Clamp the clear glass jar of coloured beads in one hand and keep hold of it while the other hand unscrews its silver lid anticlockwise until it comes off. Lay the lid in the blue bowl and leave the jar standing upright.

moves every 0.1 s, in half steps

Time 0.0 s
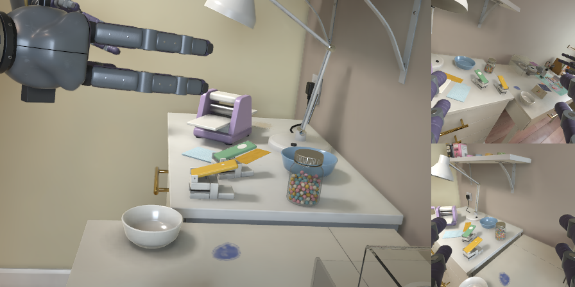C518 R482524402571513570571494429151t522413676i522587676m478587676r478413676e344556321 L434529547581517443452462421151t522588676i522412676m478412676r478588676e324560505

Rt500501500i500499500m500499500r500501500 Lt500499500i500501500m500501500r500499500
R504504504t500509500i500491500m500491500r500509500 L502500498502500500500t500491500i500509500m500509500r500491500
R512512512500500502500t500512500i500488500m500488500r500512500 L508500496506502498500t500488500i500512500m500512500r500488500
R527524527498500504500t500511500i500489500m500489500r500511500 L516502493512506496500t500489500i500511500m500511500r500489500
R544538544496498506500t500508499i500490499m500490499r500510499 L524504489520508493500t500492500i500511500m500511500r500489500
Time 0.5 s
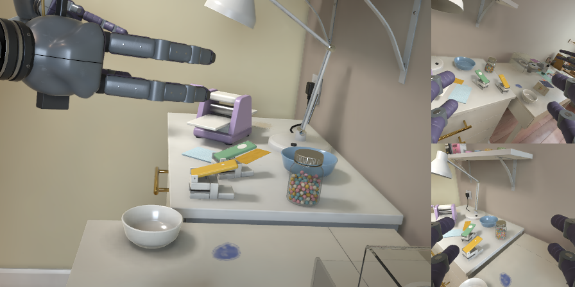C518 R486528406570515570571494430130t522425676i522575676m478575676r478425676e348557320 L436530546579519442449469420131t522575676i522425676m478425676r478575676e325560506

R556548554496498506500t500505500i500489500m500489500r500511500e574520511 L533504485526510491500t500495500i500511500m500511500r500489500
R562552560496498508500t500505500i500489500m500489500r500511500e577526527 L539502481528510493500t500495500i500511500m500511500r500489500
R564554564496500508500t500506500i500495500m500495500r500505500e579528535 L541502480530510493500t500494500i500511500m500511500r500489500
R564554566496500508500t500508500i500496500m500496500r500504500e577526541 L545504478530512493500t500493500i500504500m500504500r500496500
R564554564496498508500t500508500i500496500m500496500r500504500e574522547 L555504474530512497500t500492500i500504500m500504500r500496500
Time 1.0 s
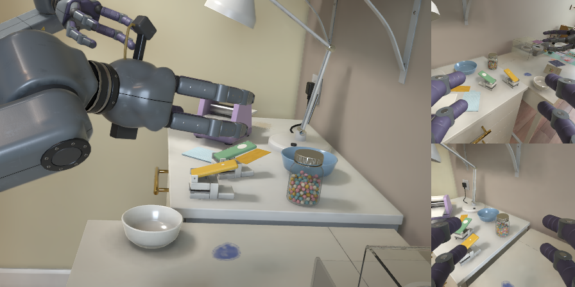C518 R504542423568522570572497431109t522435676i522564676m478564676r478436676e369564328 L447531540575530441439495421108t522565676i522439676m478439676r478561676e330562513

R566552564496498508500t500500501i500494500m500494500r500506500e570518553 L567504468530512503500t500492500i500504500m500504500r500496500
R566554566496500506500t500509501i500478500m500478500r500522500e568516555 L575506463530514505500t500500501i500506500m500506500r500494500
R566552566496500506500t500502500i500499500m500499500r500501500e568512557 L582506459530514507500t500490500i500522499m500522499r500478499
R566552566496498506500t500501499i500501500m500501500r500499500e566506558 L584506457530512509500t500498500i500501500m500501500r500499500
R568550567496498506500t500498499i500510500m500510500r500490500e566500560 L586506455530512509500t500497499
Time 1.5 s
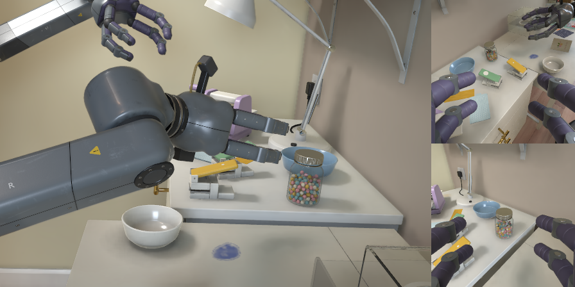C518 R522557442565528570573498432098t522439676i522556676m478556676r478444676e388567343 L469534529564552444429513431087t522556677i522450676m478450676r478550676e341557533

R568550567496500506500e564498562 L582506457528512509500
R566550566496500506500t500501500e564494562 L576506461526510507500
R564548564496500506500e560488560 L559504468520508505500
R560542560498500506500e556484558 L539502479514504503500
R546532546498500504500e542486548 L518500489508502500500
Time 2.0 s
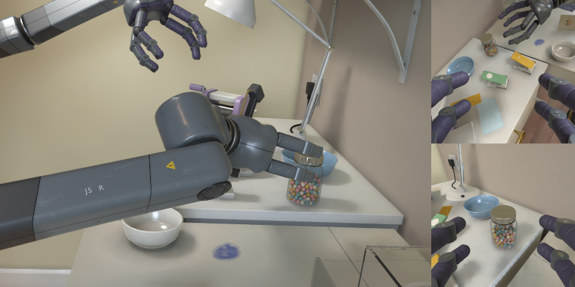C518 R539570459563534570574500433101t522440676i522560676m478560676r478440676e405565359 L485536521556566450423521440095t522558676i522443676m478443676r478557676e356548551

R529522531 L506500496502500500500
R513510515
R504504504
hold
hold
R502500502t500502500 L500500498
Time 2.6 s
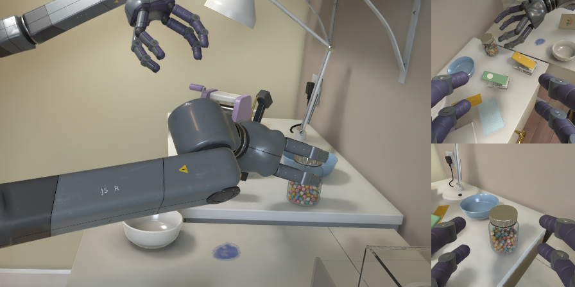C518 R542573462563534569574500433101t522440676i522560676m478560676r478440676e409563364 L485536521557566450423521440095t522558676i522443676m478443676r478557676e357547552

R506506506t500507500i500496500m500496500r500504500 L510500492504502500500
R512516512t500506500 L527500485510504502500
R523532523 L549504474516508505500
R531542531i500496500m500496500r500504500 L567506464522510507500
R529542531i500496500m500496500r500504500 L569506463522510507500
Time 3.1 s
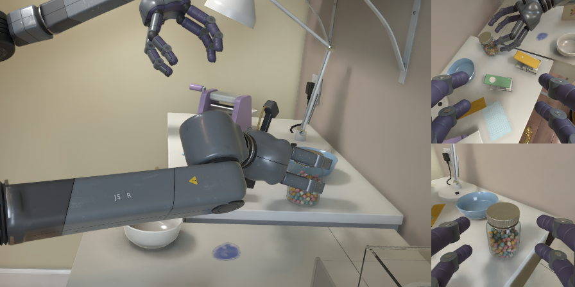C518 R547579467563534570574500433091t522446676i522556676m478556676r478444676e413561369 L495537515551573455419525447095t522558676i522443676m478443676r478557676e369538561

R523534525t500496500i500496500m500496500r500504500 L561504466522510505500
R517526521i500496500m500496500r500504500 L553502468520508505500
R513518515i500496500m500496500r500504500 L543500474514506503500e557426526
R510512508i500495500m500495500r500505500 L535502481512506502500
R508512506i500495500m500495500r500505500 L533504483510504502500e546478500
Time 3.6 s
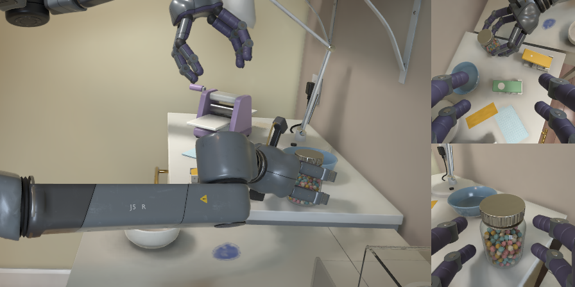C518 R552586472563534570574500433088t522442676i522550676m478550676r478450676e416559376 L509539508544583465414528458095t522558676i522443676m478443676r478557676e387517570

R506510508i500495500m500495500r500505500 L533502483510504502500e551512484
R506510508i500495500m500495500r500505500 L535502479510506502500e557532472
R508508506i500495500m500495500r500505500 L541502476514506503500e572538461
R506506506i500495500m500495500r500505500 L547504472516506503500e580538449
R504504504i500495500m500495500r500505500 L547502470516506503500e576526451
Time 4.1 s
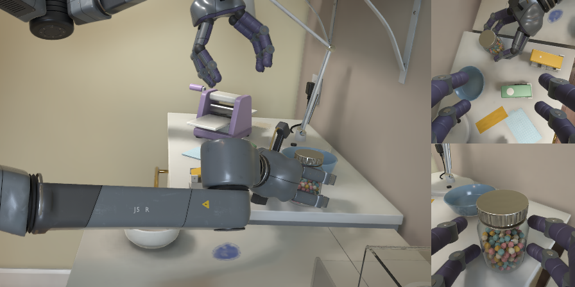C518 R554588474563534569574500433081t522442676i522543676m478543676r478457676e418557380 L519540503540588473411530467095t522558676i522443676m478443676r478557676e405524561

Ri500494500m500494500r500506500 L539502475514506503500e559502466
Ri500494500m500494500r500506500 L527500485510504502500
Ri500494500m500499500r500501500 L510498494
Rt500503500i500497499m500496499r500504499
Rt500511499i500486496m500485496r500516496 L498500500
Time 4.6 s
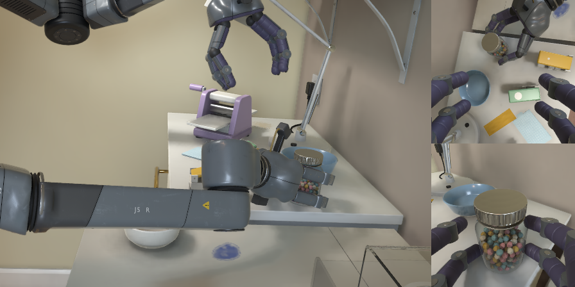C518 R554589474563534569574500433076t522442676i522537677m478539677r478459677e418557380 L525540499537590478409530472095t522558676i522443676m478443676r478557676e414525556

Rt500522498i500472491m500471491r500531491
Rt500530495i500459484m500458484r500544484 L500500498
Ri500463485
R500496500t500518497i500464486r500546484 L500500498t500494500i500506500m500506500r500494500
R500486502 L506500496502502500500t500498500i500501500m500501500r500499500
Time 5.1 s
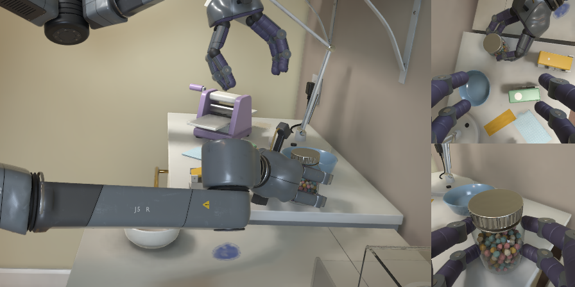C518 R554588474563535569574500433055t522457675i522532674m478534675r478458676e418557380 L526540499537590478409530471094t522557676i522444676m478444676r478556676e414525556

R498468504498500498500 L512500492504502502500t500490499i500513499m500513499r500487499
R494444510496498492500e500502488 L521500487508502502500t500497500i500504500m500504500r500496500
R489432518495494484500 L529500483512504502500t500495500i500505500m500505500r500495500
R483442531491492476500 L533502477512506502500t500499500i500502500m500502500r500498500
R481458539489492472500 L537502477512506502500t500487499i500518498m500518498r500482498
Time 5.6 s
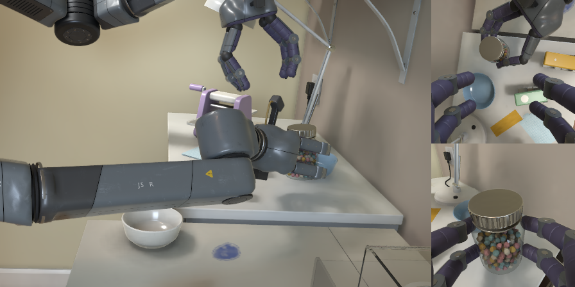C518 R552575479565531570575488435055t522457675i522532675m478534675r478458676e418557378 L532541495534593484407530477078t522549676i522452676m478452676r478548676e423524550

R478472541491492472500 L535504479512504502500t500496500i500503500m500503500r500497500
R481476535493492476500 L529502483510504502500
R487482524495494484500t500525494i500458483m500456483r500552481 L519500487508504502500
R491486514498496490500 L510498492
L504500498
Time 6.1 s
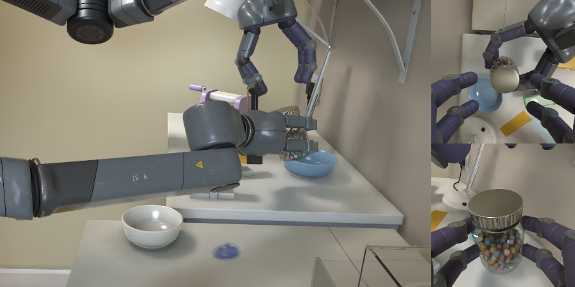C518 R548570487566523572575469441055t522458675i522531675m478534675r478458676e417558379 L539542491531595490406529483070t522545676i522455676m478455676r478545676e432521543

hold
R500496500
hold
hold
hold
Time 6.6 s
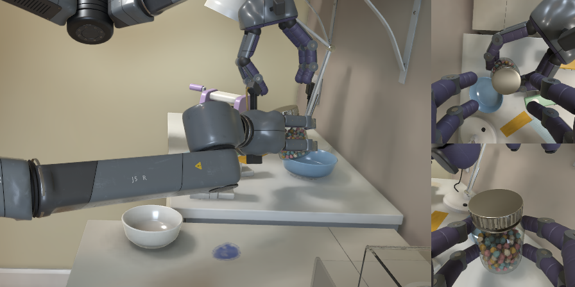C518 R547569487565522572575469441054t522458675i522531675m478534675r478458676e417558379 L539542491531594490406529483071t522545676i522455676m478455676r478545676e432521543

hold
hold
hold
hold
hold
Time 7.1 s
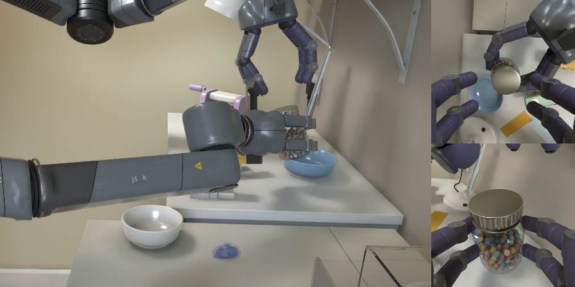C518 R547569487565522572575469441054t522458675i522531675m478534675r478458676e417558379 L539542491531594490406529483071t522545676i522455676m478455676r478545676e432521543

hold
hold
hold
hold
hold
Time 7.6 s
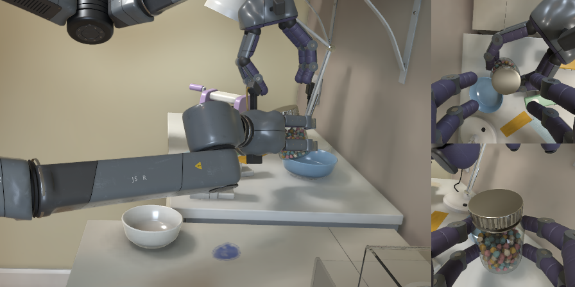C518 R547569487565522572575469441054t522458675i522531675m478534675r478458676e417558379 L539542491531594490406529483071t522545676i522455676m478455676r478545676e432521543

hold
hold
hold
hold
hold
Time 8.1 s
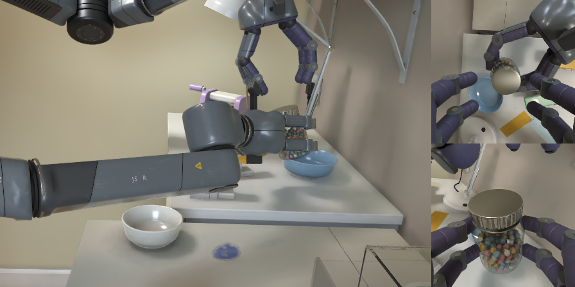C518 R547569487565522572575469441054t522458675i522531675m478534675r478458676e417558379 L539542491531594490406529483071t522545676i522455676m478455676r478545676e432521543

hold
hold
hold
hold
hold
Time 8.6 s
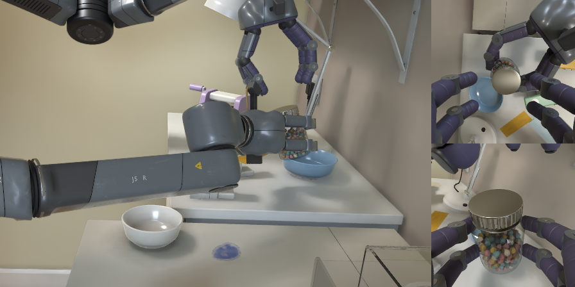C518 R547569487565522572575469441054t522458675i522531675m478534675r478458676e417558379 L539542491531594490406529483071t522545676i522455676m478455676r478545676e432521543

hold
hold
hold
hold
hold
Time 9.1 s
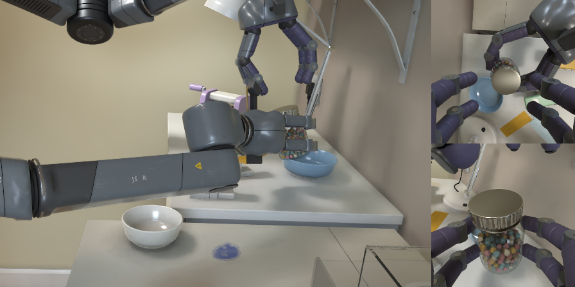C518 R547569487565522572575469441054t522458675i522531675m478534675r478458676e417558379 L539542491531594490406529483071t522545676i522455676m478455676r478545676e432521543

hold
hold
hold
hold
hold
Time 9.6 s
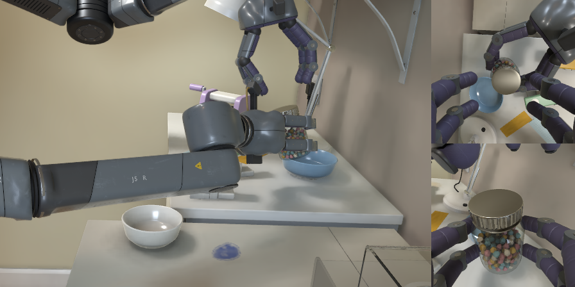C518 R547569487565522572575469441054t522458675i522531675m478534675r478458676e417558379 L539542491531594490406529483071t522545676i522455676m478455676r478545676e432521543

hold
hold
hold
hold
hold
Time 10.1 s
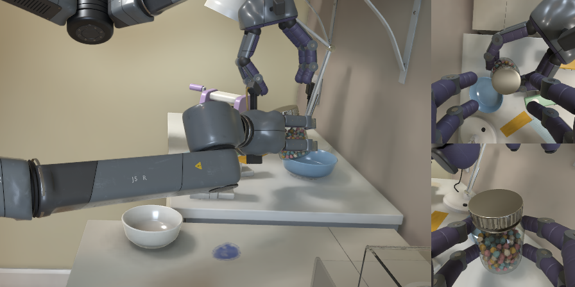C518 R547569487565522572575469441054t522458675i522531675m478534675r478458676e417558379 L539542491531594490406529483071t522545676i522455676m478455676r478545676e432521543

hold
hold
hold
hold
hold
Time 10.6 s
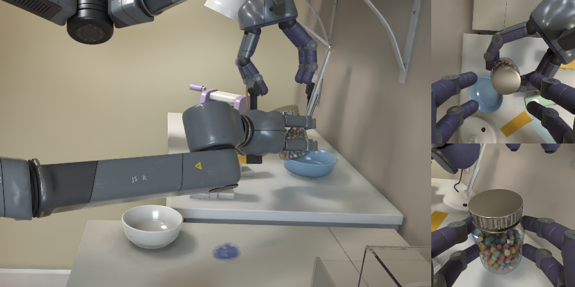C518 R547569487565522572575469441054t522458675i522531675m478534675r478458676e417558379 L539542491531594490406529483071t522545676i522455676m478455676r478545676e432521543

hold
hold
hold
hold
hold
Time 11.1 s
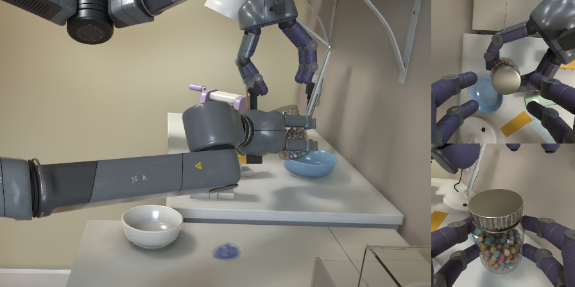C518 R547569487565522572575469441054t522458675i522531675m478534675r478458676e417558379 L539542491531594490406529483071t522545676i522455676m478455676r478545676e432521543

hold
hold
hold
hold
hold
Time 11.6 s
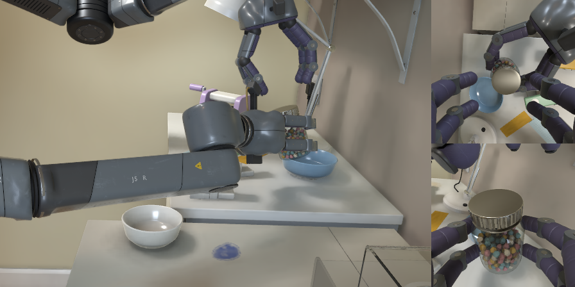C518 R547569487565522572575469441054t522458675i522531675m478534675r478458676e417558379 L539542491531594490406529483071t522545676i522455676m478455676r478545676e432521543

hold
hold
hold
hold
hold
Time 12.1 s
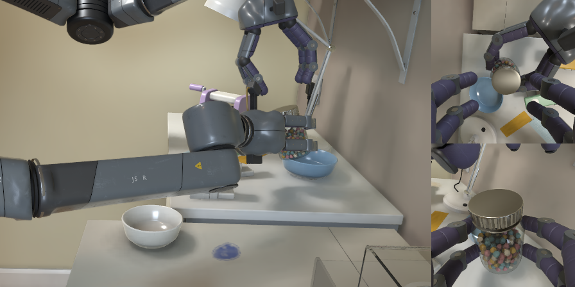C518 R547569487565522572575469441054t522458675i522531675m478534675r478458676e417558379 L539542491531594490406529483071t522545676i522455676m478455676r478545676e432521543

hold
hold
hold
hold
hold
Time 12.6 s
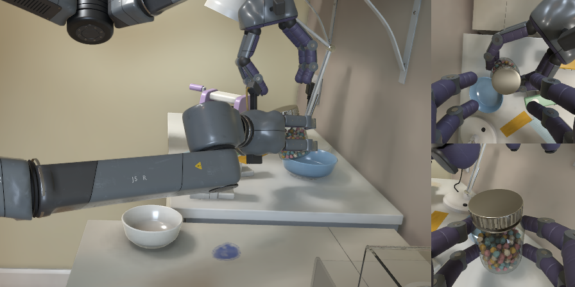C518 R547569487565522572575469441054t522458675i522531675m478534675r478458676e417558379 L539542491531594490406529483071t522545676i522455676m478455676r478545676e432521543

hold
hold
hold
hold
hold
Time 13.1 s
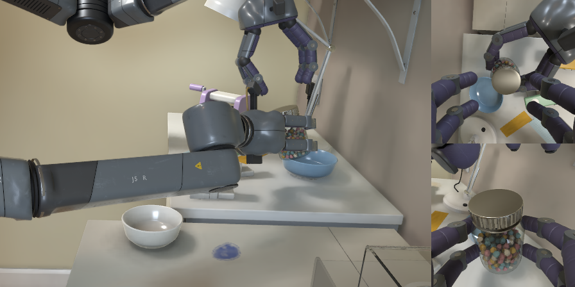C518 R547569487565522572575469441054t522458675i522531675m478534675r478458676e417558379 L539542491531594490406529483071t522545676i522455676m478455676r478545676e432521543

hold
hold
hold
hold
hold
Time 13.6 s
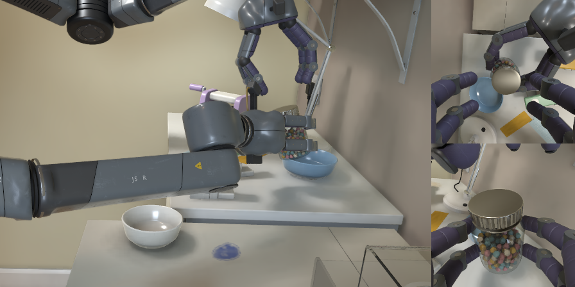C518 R547569487565522572575469441054t522458675i522531675m478534675r478458676e417558379 L539542491531594490406529483071t522545676i522455676m478455676r478545676e432521543

hold
hold
hold
hold
hold
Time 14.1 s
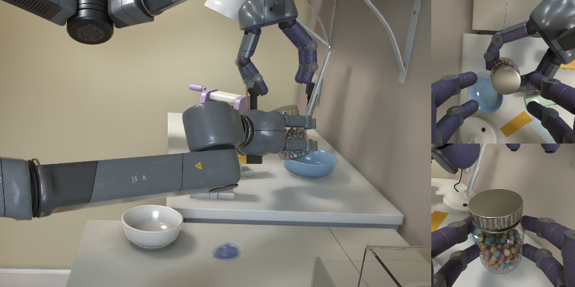C518 R547569487565522572575469441054t522458675i522531675m478534675r478458676e417558379 L539542491531594490406529483071t522545676i522455676m478455676r478545676e432521543

hold
hold
hold
hold
hold
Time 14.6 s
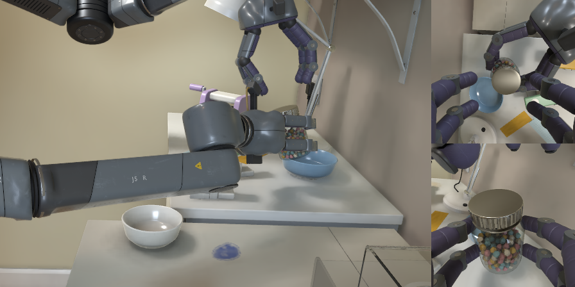C518 R547569487565522572575469441054t522458675i522531675m478534675r478458676e417558379 L539542491531594490406529483071t522545676i522455676m478455676r478545676e432521543

hold
hold
hold
hold
hold
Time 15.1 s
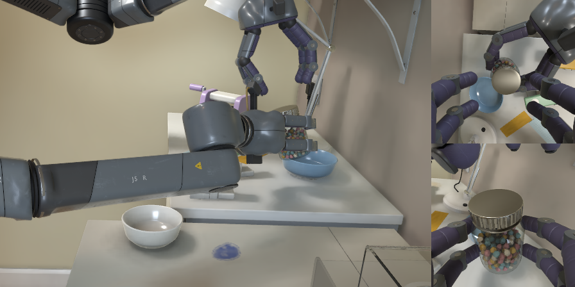C518 R547569487565522572575469441054t522458675i522531675m478534675r478458676e417558379 L539542491531594490406529483071t522545676i522455676m478455676r478545676e432521543

hold
hold
hold
hold
hold
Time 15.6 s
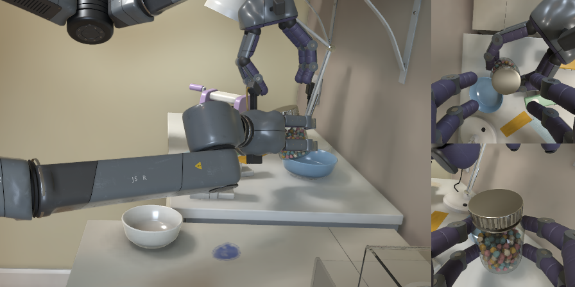C518 R547569487565522572575469441054t522458675i522531675m478534675r478458676e417558379 L539542491531594490406529483071t522545676i522455676m478455676r478545676e432521543

hold
hold
hold
hold
hold
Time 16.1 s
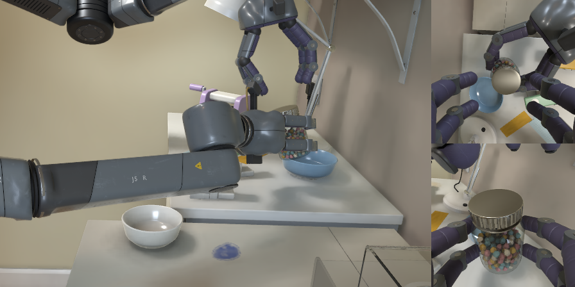C518 R547569487565522572575469441054t522458675i522531675m478534675r478458676e417558379 L539542491531594490406529483071t522545676i522455676m478455676r478545676e432521543

hold
hold
hold
hold
hold
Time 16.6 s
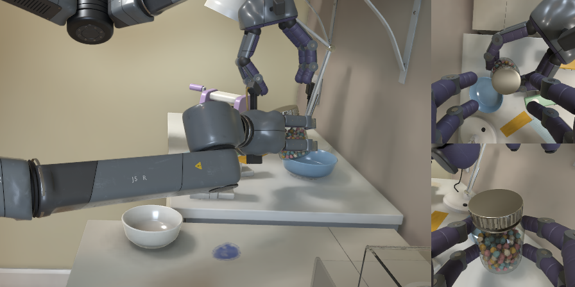C518 R547569487565522572575469441054t522458675i522531675m478534675r478458676e417558379 L539542491531594490406529483071t522545676i522455676m478455676r478545676e432521543

hold
hold
hold
hold
hold
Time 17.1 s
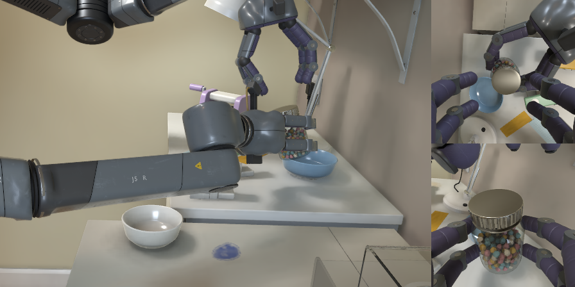C518 R547569487565522572575469441054t522458675i522531675m478534675r478458676e417558379 L539542491531594490406529483071t522545676i522455676m478455676r478545676e432521543

hold
hold
hold
hold
hold
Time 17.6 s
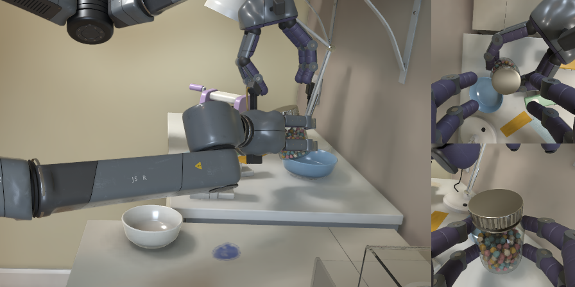C518 R547569487565522572575469441054t522458675i522531675m478534675r478458676e417558379 L539542491531594490406529483071t522545676i522455676m478455676r478545676e432521543

hold
hold
hold
hold
hold
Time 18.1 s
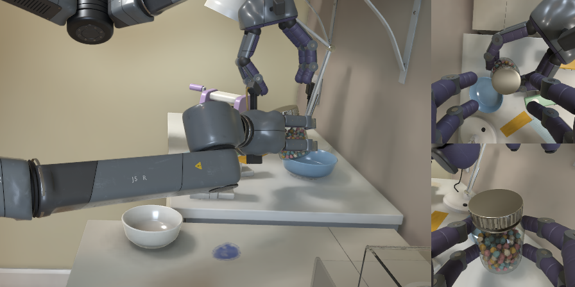C518 R547569487565522572575469441054t522458675i522531675m478534675r478458676e417558379 L539542491531594490406529483071t522545676i522455676m478455676r478545676e432521543

hold
hold
hold
hold
hold
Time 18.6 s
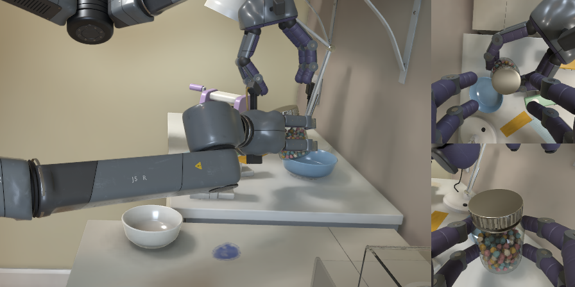C518 R547569487565522572575469441054t522458675i522531675m478534675r478458676e417558379 L539542491531594490406529483071t522545676i522455676m478455676r478545676e432521543

hold
hold
hold
hold
hold
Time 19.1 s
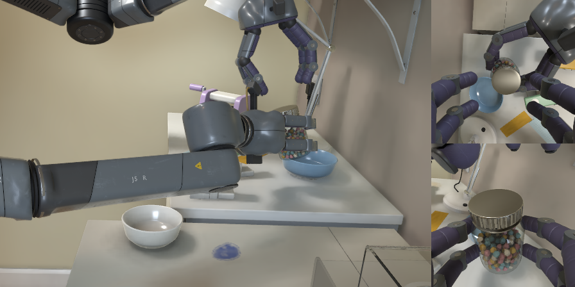C518 R547569487565522572575469441054t522458675i522531675m478534675r478458676e417558379 L539542491531594490406529483071t522545676i522455676m478455676r478545676e432521543

hold
hold
hold
L500500500t500499500i500501500m500501500r500499500
L500510498502500500500t500495500i500505500m500505500r500495500
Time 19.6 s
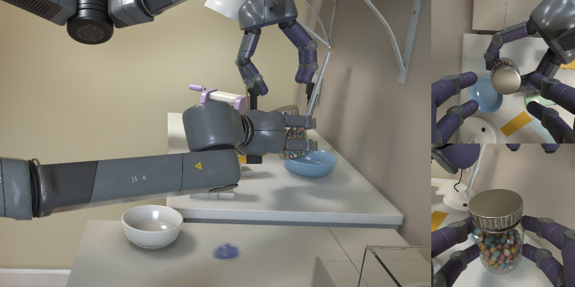C518 R547569487565522572575469441054t522458675i522531675m478534675r478458676e417558379 L539542491531594490406529483071t522545676i522455676m478455676r478545676e432521543

L502522496
L506536496t500495500i500505500m500505500r500495500
L508546496t500495500i500505500m500505500r500495500
L508544496t500495500i500505500m500505500r500495500
L508532496t500495500i500505500m500505500r500495500e498516492
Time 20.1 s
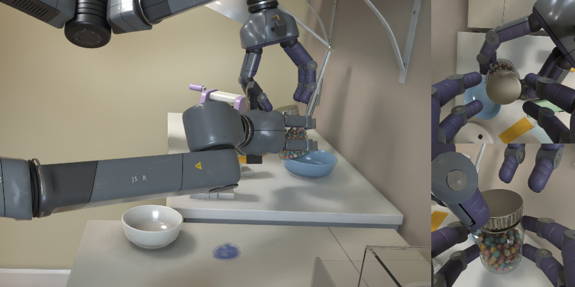C518 R547570487565522572575469441054t522458675i522531675m478534675r478458676e417558379 L541552491531595491406529483056t522537676i522462676m478462676r478538676e431524542

L506520498t500495500i500505500m500505500r500495500
L504512498t500495500i500505500m500505500r500495500
Lt500495500i500505500m500505500r500495500
Lt500495500i500505500m500505500r500495500
L498500500t500495500i500505500m500505500r500495500
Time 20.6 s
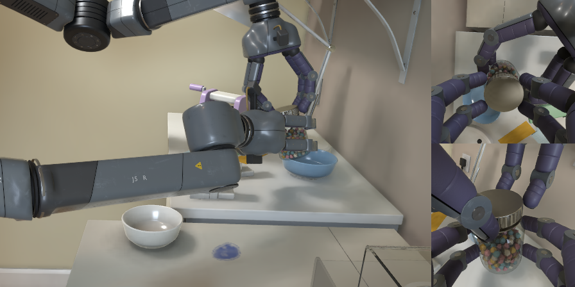C518 R548569487566522572575469441055t522458675i522531675m478534675r478458676e417558379 L542555490531595491406529483042t522530676i522469676m478469676r478531676e431525541

Lt500501500i500505500m500505500r500495500
Li500501500m500505500r500495500
L500498500500496500500t500494498i500507498m500507498r500493498
L500498500496484502500t500482495i500522492m500521492r500478492
L500498498490468504500t500477492i500529488m500529488r500470488
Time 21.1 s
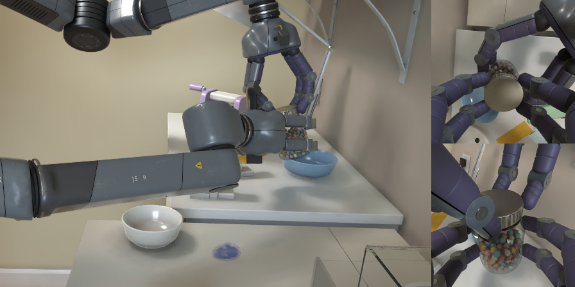C518 R547569487565522572575469441054t522458675i522532675m478534675r478458676e417558379 L542555490531595491407528478036t522528676i522473675m478474675r478527676e431526541

L500498500482448503500t500478492i500530488m500529488r500470488
R500500498t500525494i500457482m500455482r500553481 L498498500478430505500t500477491i500532486m500532486r500467486e498518488
R500500498500502498500 L498498500472414509500t500475490i500536484m500535484r500464484
L498498500468404509500t499474489i500538483m500537483r500462482
R500500498500502500500 L500498500468402509500t499476490i500535485m500533485r500465484e501522480
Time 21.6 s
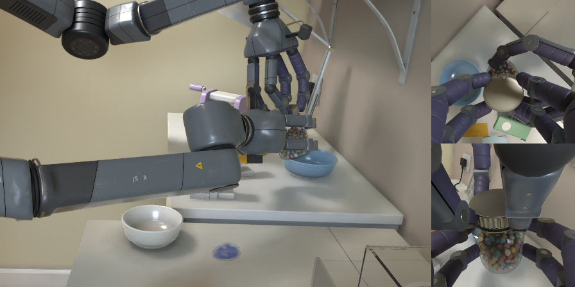C518 R548569487565522572575469442054t522458675i522532675m478534676r478459676e417558379 L542555490531594490443511419032t523526675i522474675m478476675r478526675e431530538

L500496500470402511500i500536484m500534485r500464484
L498496500470402511500t499474489i500538483m500536483r500462482e503522474
L498496500470402509500
L498496500468402511500i500537483
L498496500468402511500e503522470
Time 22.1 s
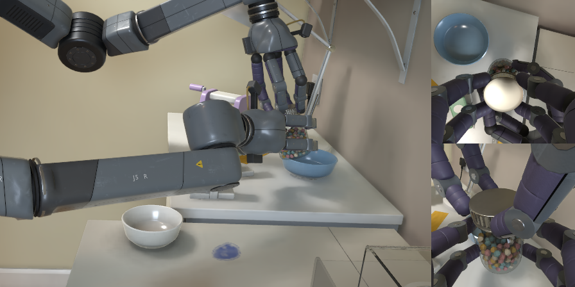C518 R548569487565523572575470441054t522458675i522532675m478534676r478459676e417558379 L542555490532594490532479407032t524525675i522474675m478476675r478526675e430536532

L498496500470402511500
R498500498 L498496500470402511500e503522464
L498496500470402511500
L498496500470402513500t498475490i501537483m501536483r501463483e505520460
L498496500470402513500
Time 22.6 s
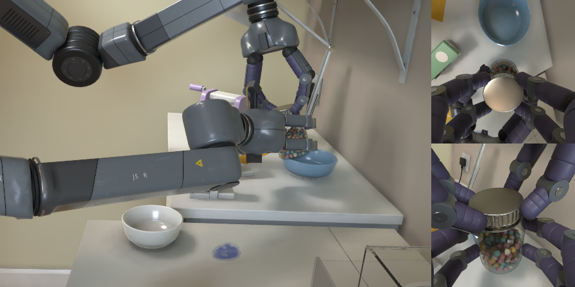C518 R547569488565523572575470441054t522458675i522532675m478534676r478458676e417558379 L542555490532594490592466480032t524525675i522474675m478476675r478525675e430543522

L498496500470402513500e506518456
L498496500470402511500
L498494500468402511500e504516452
R500498498 L498494500468406511500
L498496498470408513500
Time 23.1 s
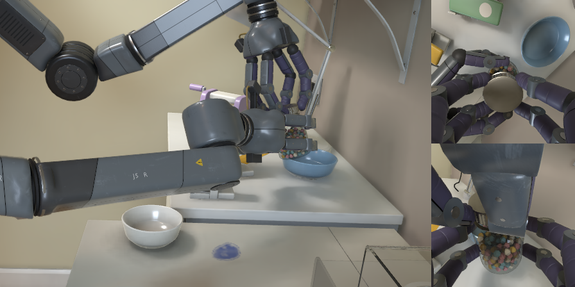C518 R547569487566523572575469441054t522458675i522532675m478534676r478458676e417558379 L542554490533594490569483570032t523525675i522474675m478475675r478525674e430549510

L496496498470408513500i501538483m501537483r501464484e507502476
L496496498470408511500i501538482m501537482r501464484e504498494
L496494500470408511500e504496500
L498494500470408511500i501539482m501536482r501464484e504496502
L498496500470414511500i501538482m501536482r501464484e503492516
